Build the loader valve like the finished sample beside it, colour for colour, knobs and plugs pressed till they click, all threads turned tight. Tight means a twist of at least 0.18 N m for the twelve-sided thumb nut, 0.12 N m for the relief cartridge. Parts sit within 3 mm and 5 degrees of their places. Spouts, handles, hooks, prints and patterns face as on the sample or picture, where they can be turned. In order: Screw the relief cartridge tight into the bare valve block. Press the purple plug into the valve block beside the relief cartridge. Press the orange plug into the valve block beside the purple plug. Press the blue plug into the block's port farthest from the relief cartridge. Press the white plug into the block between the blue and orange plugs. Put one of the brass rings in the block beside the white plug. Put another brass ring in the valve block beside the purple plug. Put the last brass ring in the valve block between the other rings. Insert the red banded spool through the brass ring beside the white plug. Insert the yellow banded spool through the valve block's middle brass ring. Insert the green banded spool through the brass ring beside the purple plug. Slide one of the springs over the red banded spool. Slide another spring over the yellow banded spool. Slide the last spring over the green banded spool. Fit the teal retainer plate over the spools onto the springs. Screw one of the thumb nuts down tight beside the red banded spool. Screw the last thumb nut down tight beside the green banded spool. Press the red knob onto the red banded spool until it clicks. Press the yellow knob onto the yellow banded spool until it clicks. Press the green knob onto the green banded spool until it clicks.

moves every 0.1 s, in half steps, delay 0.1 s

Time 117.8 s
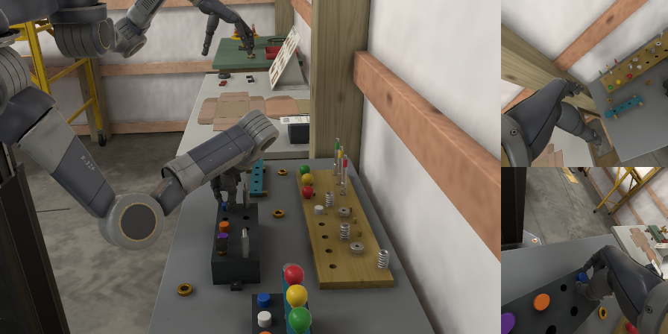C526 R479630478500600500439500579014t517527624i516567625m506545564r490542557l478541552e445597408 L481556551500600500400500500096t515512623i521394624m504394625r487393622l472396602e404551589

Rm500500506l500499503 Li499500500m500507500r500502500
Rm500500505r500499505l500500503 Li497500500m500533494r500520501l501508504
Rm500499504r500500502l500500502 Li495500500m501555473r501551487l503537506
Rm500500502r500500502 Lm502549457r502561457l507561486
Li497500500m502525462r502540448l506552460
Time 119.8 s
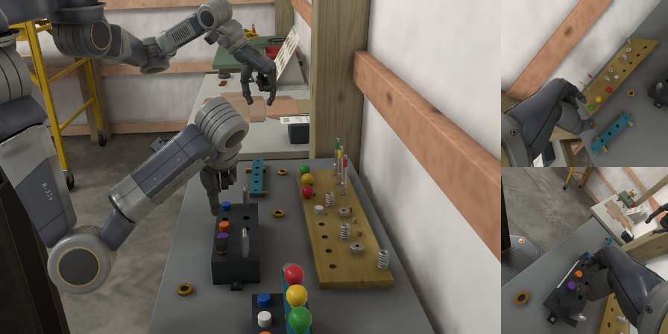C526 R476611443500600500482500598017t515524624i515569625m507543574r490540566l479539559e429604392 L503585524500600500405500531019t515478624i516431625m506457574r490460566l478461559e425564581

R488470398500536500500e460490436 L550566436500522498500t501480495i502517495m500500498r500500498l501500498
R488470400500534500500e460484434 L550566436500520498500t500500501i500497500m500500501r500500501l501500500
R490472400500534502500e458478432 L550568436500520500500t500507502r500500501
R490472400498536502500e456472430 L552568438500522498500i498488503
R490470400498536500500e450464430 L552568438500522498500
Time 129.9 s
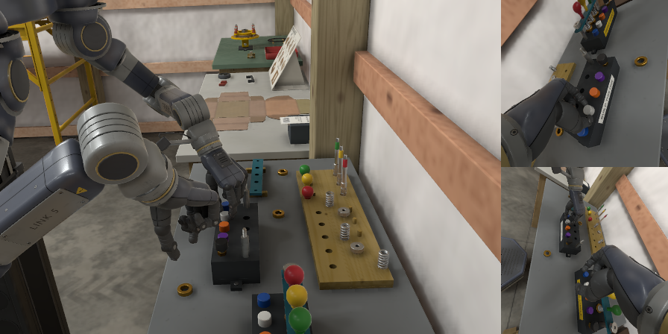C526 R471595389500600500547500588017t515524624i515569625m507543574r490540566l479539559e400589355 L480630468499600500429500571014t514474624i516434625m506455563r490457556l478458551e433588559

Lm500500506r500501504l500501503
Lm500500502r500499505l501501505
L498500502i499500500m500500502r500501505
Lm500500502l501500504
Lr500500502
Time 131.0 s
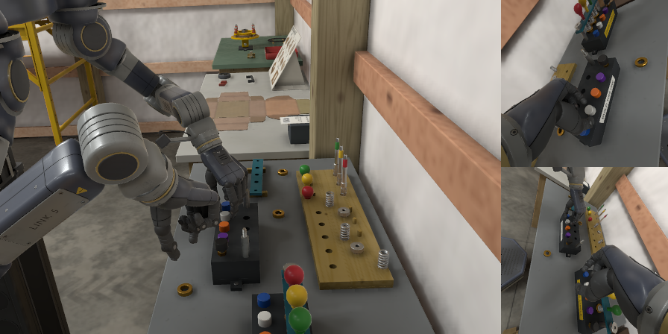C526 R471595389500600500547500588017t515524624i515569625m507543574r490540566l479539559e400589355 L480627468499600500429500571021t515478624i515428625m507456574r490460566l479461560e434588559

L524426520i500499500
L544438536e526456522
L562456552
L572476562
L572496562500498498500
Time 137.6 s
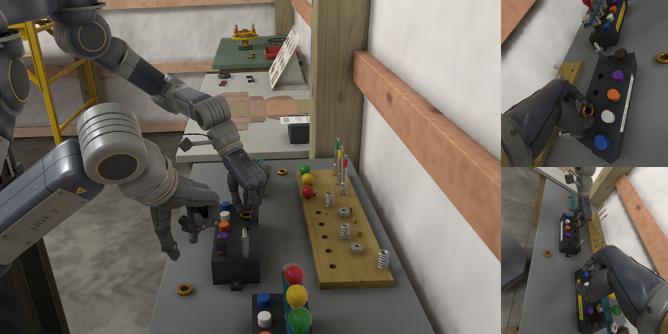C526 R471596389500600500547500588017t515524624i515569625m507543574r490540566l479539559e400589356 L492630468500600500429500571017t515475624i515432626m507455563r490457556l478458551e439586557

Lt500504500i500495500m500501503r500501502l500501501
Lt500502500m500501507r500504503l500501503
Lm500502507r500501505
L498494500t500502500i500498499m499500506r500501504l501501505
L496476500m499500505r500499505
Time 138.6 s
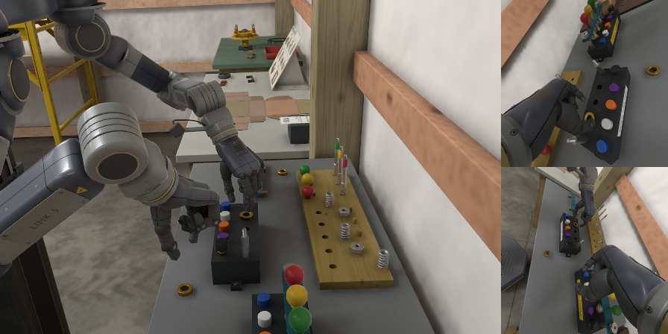C526 R471595389500600500547500588017t515524624i515569625m507543574r490540566l479539559e400589356 L487620462500600500434500575025t515481624i515425626m506457574r490460565l478460558e445583555

L440490416500516500500
L438498418500516500500l500501501
L440508420498516500500
L442518420498516500500e522506434
L446536428500516500500e514508440
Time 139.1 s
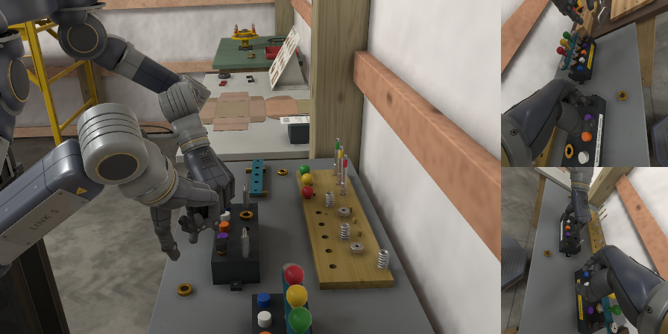C526 R471596389500600500547500588017t515524624i515569625m507543574r490540566l479539559e400589356 L472618439500600500446500584025t515481624i515425626m506457574r490460566l478461560e454584538

L454556438500516500500e502516450
L466572456498516500500e490522470
L480578476498514498500e484522488
L490566492498510498500
L496544500
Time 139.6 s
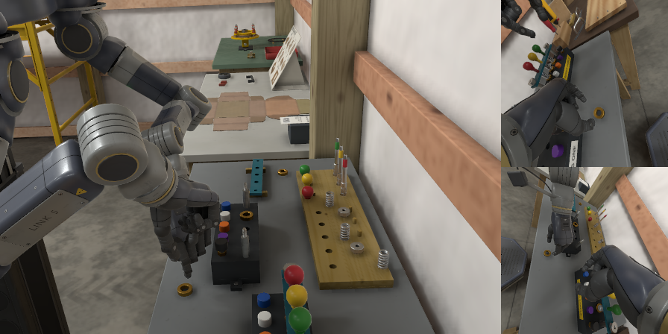C526 R471596389500600500547500588017t515524624i515569625m507543574r490540566l479539559e400589355 L461634424500600501459500591025t515481624i515425626m506457574r490460566l478461560e455588527

L498522502500502500500
hold
hold
hold
hold
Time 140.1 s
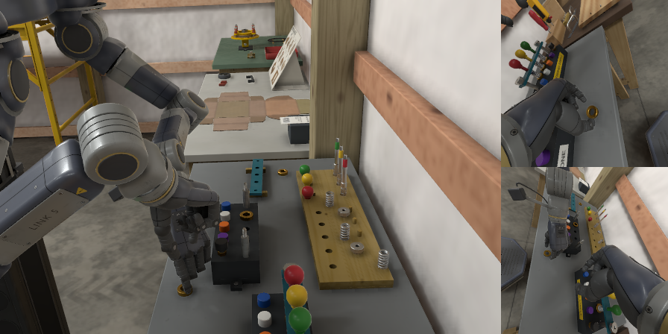C526 R471596389500600500547500588017t515524624i515569625m507543574r490540566l479539559e400589355 L461640424500600501462500592025t515481624i515425626m506457574r490460566l478461560e453589527

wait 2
L498514502498500500500
L498526502t500496500i500505500
L498524502t500495500i500506500
L498516502t500495500i500506500
Lt500496500i500506500
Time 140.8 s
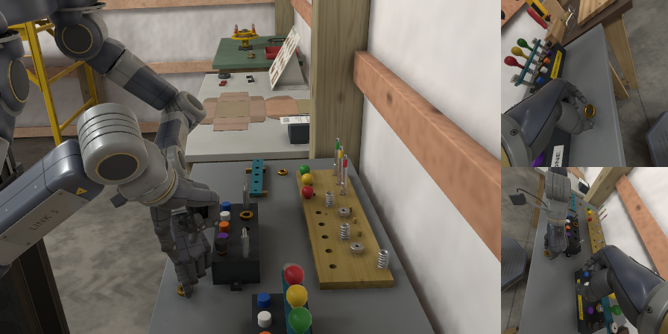C526 R471596389500600500547500588017t515524624i515569625m507543574r490540566l479539559e400589355 L461644424500600500461500592020t515478624i515429626m506457574r490460566l478461560e451591527

Lt500496500i500506500
Lt500496500i500507500
Lt500498500i500505499
Lt501494498i501509497m500500499r500500499l501500499
Lt501489497i502512496m500500497r500500497l501500497
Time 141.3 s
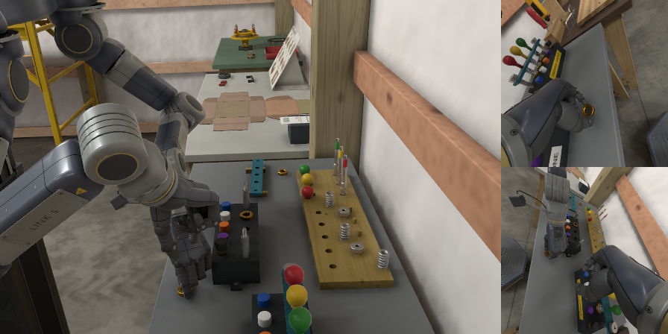C526 R471596389500600500547500588017t515524624i515569625m507543574r490540566l479539559e400589355 L461645424500600499462501592015t515475625i515433626m506457574r490460566l478461560e451591527

Lt501487496i502512496
Lt501487497m500500497r500500497l501500497
Li501512497m500500497r500500497l501499497
Lm500500497r500500497
L498496502
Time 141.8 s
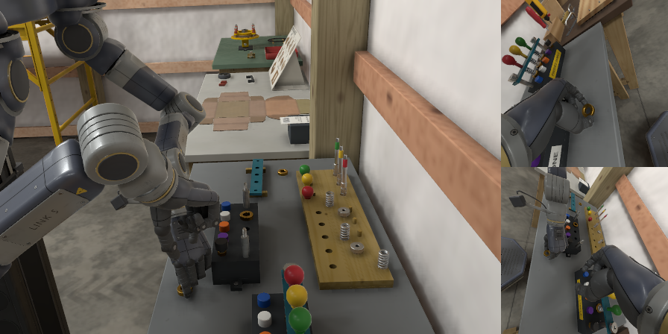C526 R471596389500600500547500588017t515524624i515569625m507543574r490540566l479539559e400589355 L461645424500600500461500592014t515474624i515434625m506456570r490460562l479461555e451591527

L500478502m500500497r500499497l500500498
L502452504500498500500
L506426508500492500500m500500497r500499497l500500498e522476502
L514410514500488500500e528470504
L530410524500488500500m500499498r499499499l500499499e526468512
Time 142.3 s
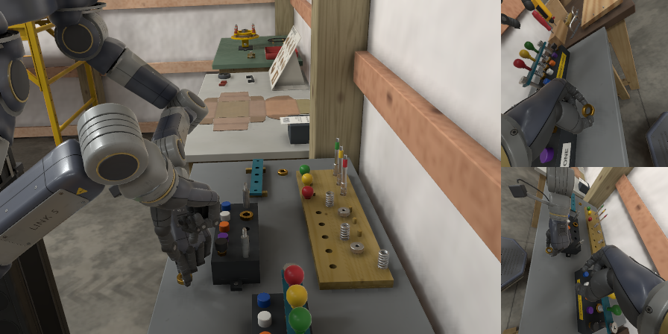C526 R471596389500600500547500588017t515524624i515569625m507543574r490540566l479539559e400589356 L462636425500600500459500591014t515474624i515434625m506456566r491459558l479460553e454589528

L548418536500488500500e522468522
L564438548500488500500e516470534
L574458554500488500500m500499499r500499499l500499499e508474540
L580480558500486500500e498482542
L578502558500486500500e490492540
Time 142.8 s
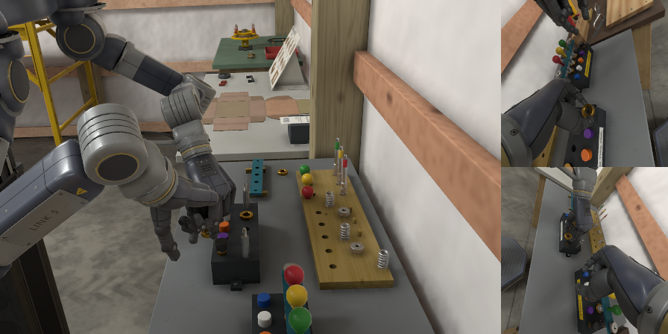C526 R471596389500600500547500588017t515524624i515569625m507543574r490540566l479539559e400589355 L476617435500600499449501586014t515474624i515434625m506455563r490458557l478459551e458581535

L562534548500488500500e482508530
L544558534500490500500e478520516
L522560518500492500500e478522506
L506544506
L498524502
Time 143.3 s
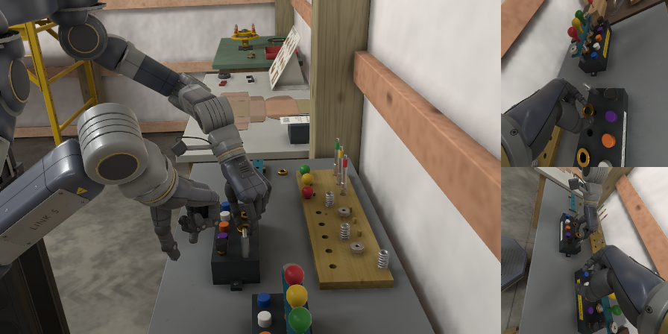C526 R471595389500600500547500588017t515524624i515569625m507543574r490540566l479539559e400589355 L492626445500600499440500580014t515474624i515434625m506454563r490458556l478458551e454583542

hold
hold
hold
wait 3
L498502500
L498506498500498500500
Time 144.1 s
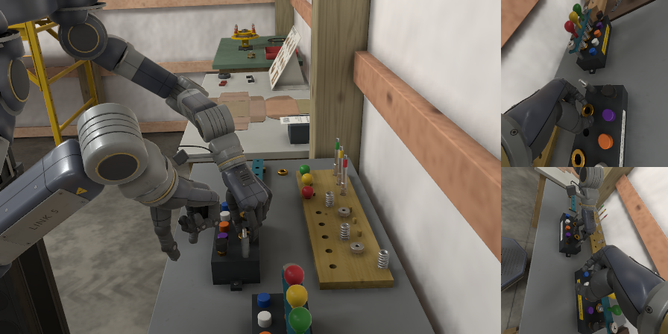C526 R471596389500600500547500588017t515524624i515569625m507543574r490540566l479539559e400589356 L492629445500600499439500580014t515474624i515434625m506454563r490458556l478458551e452584541

L498506498
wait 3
Lt500494499i501506499
L498496502t500501500i500501500
Lt500501500i500499500
Lt500502500i500497500
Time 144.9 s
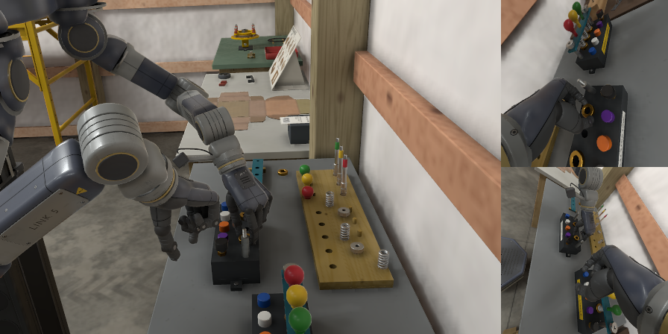C526 R471596389500600500547500588017t515524624i515569625m507543574r490540566l479539559e400589356 L492630445500600500439500579016t515475624i515434626m506454563r490458556l478458551e452585541

Lt500503500i500496500
Lt500504500i500495500m500501503r500501502l500501501
Lt500503500m500501506r500503503l501502505
Lm500500506r500501506l500501504
L498496502t500502500i500498500m500500506r500500504l500501502
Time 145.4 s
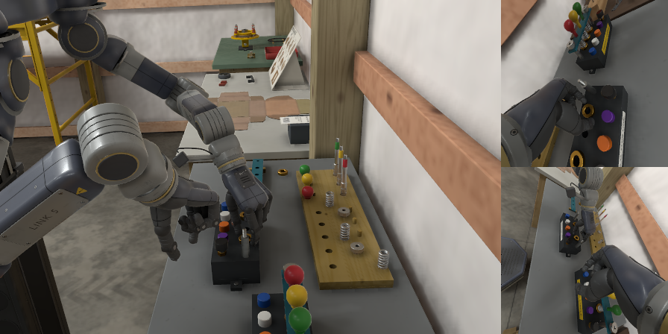C526 R471596389500600500547500588017t515524624i515569625m507543574r490540566l479539559e400589356 L492630445500600500439500579022t515479624i515428626m506456566r490459558l478460553e452585541

L496476502m500500502r500500503l500501504
L498450504500502500500m500500502r500500502l501501504
L500426510m500500502r500500502l501500504
L502412522500502500500r500500502e524458518
L508414546500504500500m500500502r500500502e514456536
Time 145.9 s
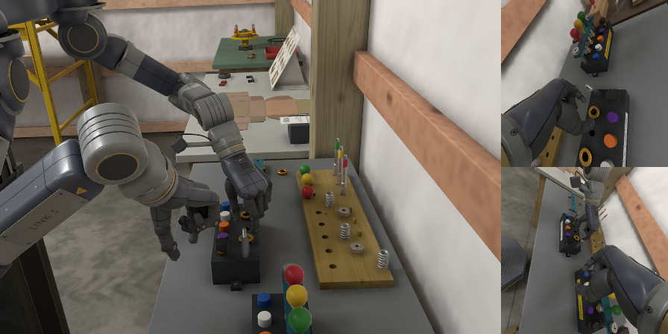C526 R471596389500600500547500588017t515524624i515569625m507543574r490540566l479539559e400589356 L492621445500600500439500580025t514481624i515426626m506456572r490460563l479461559e455581541

L514430568r500500502e496466550
L518462586500502500500m500501501e474484560
L520492598500504500500m500501501e456498564
L520512602e446508562
L520524600500504500500e442510554
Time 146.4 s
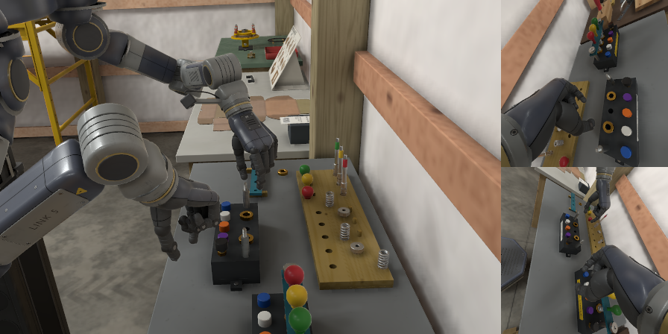C526 R471596389500600500547500588017t515524624i515569625m507543574r490540566l479539559e400589356 L496607464500600500442500581025t515481624i515426626m507456574r490460566l479461560e451575556

L520530600e442510546
L522530598500502500500e444508538
L522530598500502500500e450506532
L520530600502504500500
L520530600
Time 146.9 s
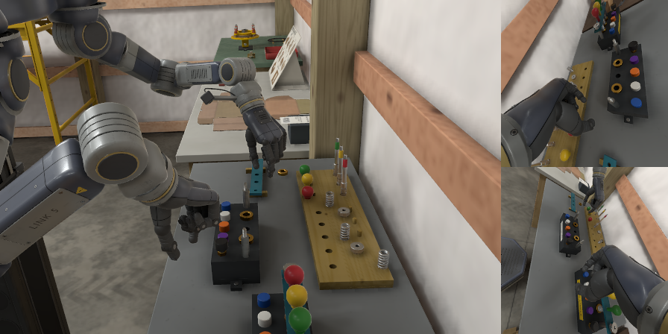C526 R471595389500600500547500588017t515524624i515569625m507543574r490540566l479539559e400589356 L502614491500600499444501583025t515481624i515426626m507457574r490460566l479461560e435577568

L522530598500504500500
L522530598
L520530598502504500500e482496512
L520530598e490492510
L522530598e496494506
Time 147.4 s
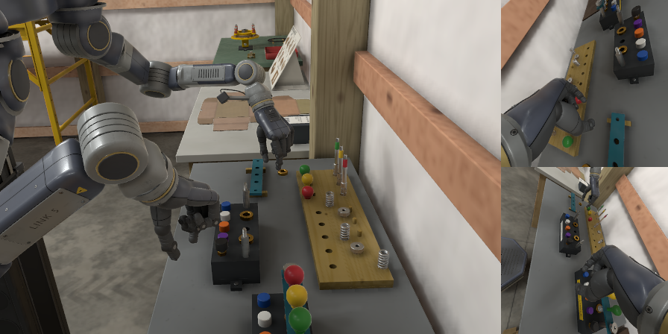C526 R471595389500600500547500588017t515524624i515569625m507543574r490540566l479539559e400589356 L508623518500600499447500585025t515481624i515426626m507457574r490460566l479461560e426579572

L520532596500504500500e504496502
L520534596e512494498
L520538588e518494494
L516542576502502498500e522496492
L510542550
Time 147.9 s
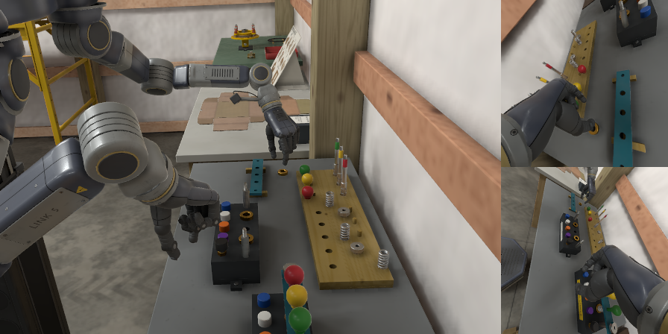C526 R471595389500600500547500588017t515524624i515569625m507543574r490540566l479539559e400589356 L515632544499600499448500586025t515481624i515426626m507457574r490460566l479461560e428577572

L504536522500502500500
L498522506
hold
hold
hold
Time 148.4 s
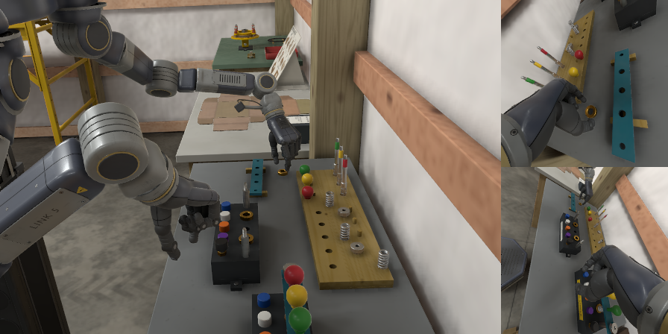C526 R471595389500600500547500588017t515524624i515569625m507543574r490540566l479539559e400589356 L516640551500600499450500586025t515481624i515426626m507457574r490460566l479461560e430578570

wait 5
L500498498
hold
L498498500
hold
L498498500
L498500500
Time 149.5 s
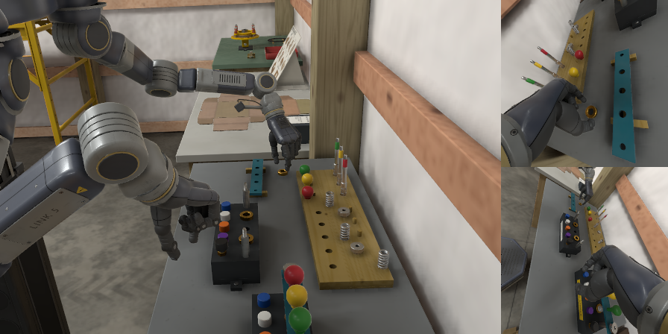C526 R471595389500600500547500588017t515524624i515569625m507543574r490540566l479539559e400589356 L516640551500600500450500586025t515481624i515426626m507457574r490460566l479461560e430578570

L500512500502500498500
L502524500t500496500i500506500
L502524500t500495500i500507500
L500514500500502500500i500507499
L498506498t500496500i500507499
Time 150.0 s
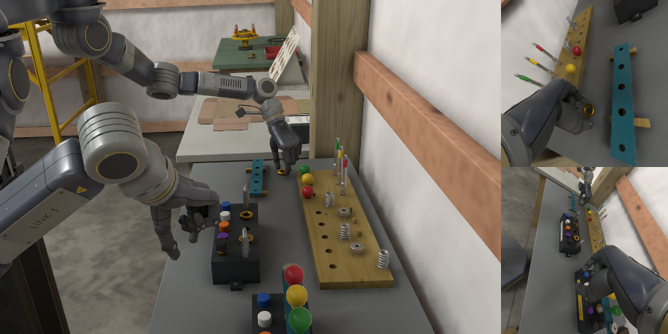C526 R471595389500600500547500588017t515524624i515569625m507543574r490540566l479539559e400589356 L517645551500600500450500586018t515477624i515431626m507457574r490460566l479461560e431579569

L498500500t500496500i500506500
Lt500499500i500501500
Lt501494499i501505499m500500499r500500499l500500499
Lt501490498i502510497m500500497r500500497l500500497
Lt501488497i502511497
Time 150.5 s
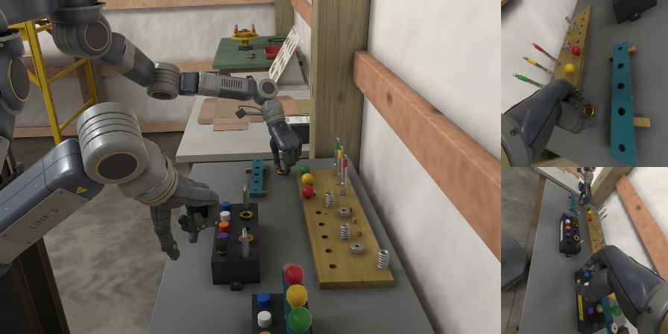C526 R471595389500600500547500588017t515524624i515569625m507543574r490540566l479539559e400589356 L517645551500600500450500587015t515475624i515434626m507457574r490460565l479461559e432579568

Lt501487497i501513497m500500497r500500497l501500497
Li501512497m500500497r500500497
Lm500500497r500500497l501499498
Lm500500497r500500497l500500498
L498496500
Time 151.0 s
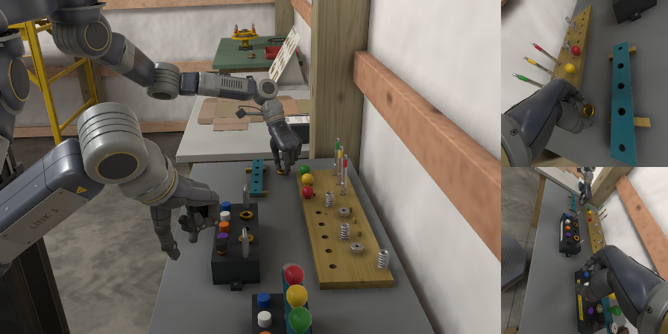C526 R471595389500600500547500588017t515524624i515569625m507543574r490540566l479539559e400589356 L517645551500600500450500587014t515475624i515435626m507456569r490460560l479460555e432579568

L498476498500498500500m500500497r500499497l500500498
L496452494
L492430480500496500500m500500497l500499498e484480524
L486418458500494500500e480480526
L480426434500494500500m500499498r499499499l500499499e478490518
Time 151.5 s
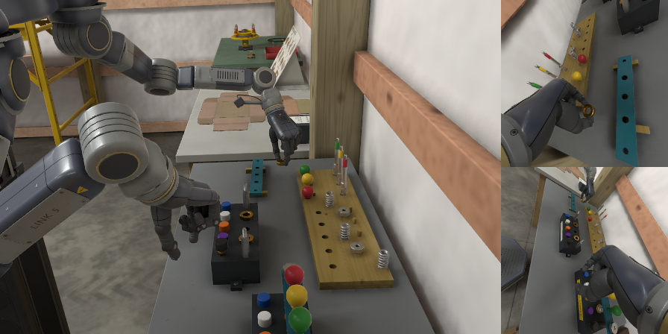C526 R471595389500600500547500588017t515524624i515569625m507543574r490540566l479539559e400589356 L516634548500600501448500586014t515475624i515435626m507456564r490459557l479460552e429577571

L476442416500494500500e484496510
L474458406500494500500e490502502
L472468400500494500500r500498499l500499499e496506498
L470474398498492500500e502506496
L470476400498492500500e510504492
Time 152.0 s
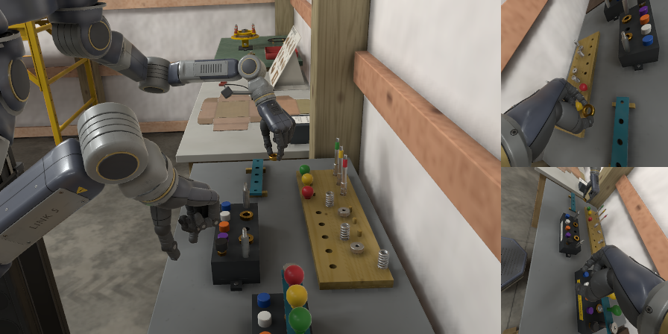C526 R471596389500600500547500588017t515524624i515569625m507543574r490540566l479539559e400589356 L510621524501600501443499582014t515475624i515435626m507455563r490457556l478458551e425576574

L470478400498494500500e520502488
L472478400498494500500
L472478398500494500500
L472476400500494500500
L470478400498492500500
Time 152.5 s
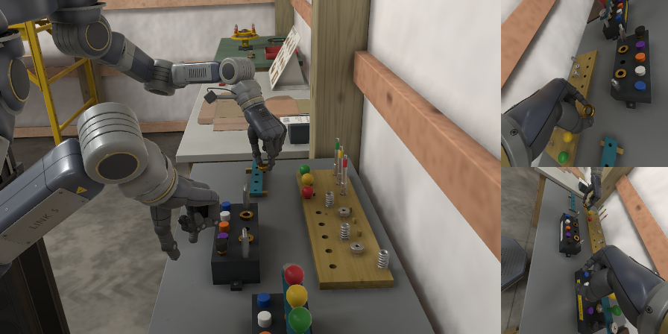C526 R471595389500600500547500588017t515524624i515569625m507543574r490540566l479539559e400589356 L502615497501600501438500579014t515475624i515435626m507455563r490457556l478458551e431577571

L470478400498492500500e554498464
L470482400500494500500e560496458
L470490400500494500500e558502446
L472510402498492500500e548512438
L474534412498492500500
